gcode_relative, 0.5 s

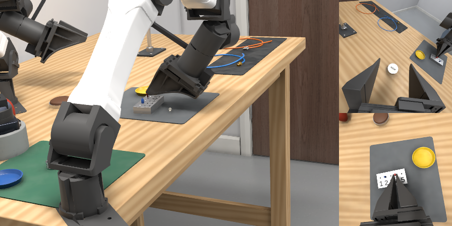R 334 54 38, -41 42 -81, 73 68 -1, 5. L 285 341 120, 79 -33 -51, -34 -94 9, 75. Camera -127 -1014 389, 40 85 -33, 89 -45 -8

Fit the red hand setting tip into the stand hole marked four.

T1 G91 G1 X0.8 Y0.4 Z-3.4 A0.0 B0.0 C0.1 S1.9
